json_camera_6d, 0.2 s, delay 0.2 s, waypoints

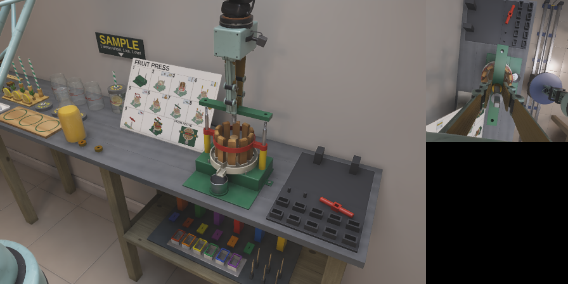R 67 -118 1019, 2 83 56, -48 50 -72, 30. Camera 737, -2 -83 -56
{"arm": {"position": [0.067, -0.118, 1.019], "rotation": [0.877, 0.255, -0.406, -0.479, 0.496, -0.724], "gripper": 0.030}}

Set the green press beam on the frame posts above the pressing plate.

{"arm": {"position": [0.067, -0.114, 1.022], "rotation": [0.878, 0.253, -0.406, -0.478, 0.496, -0.724], "gripper": 0.026}}
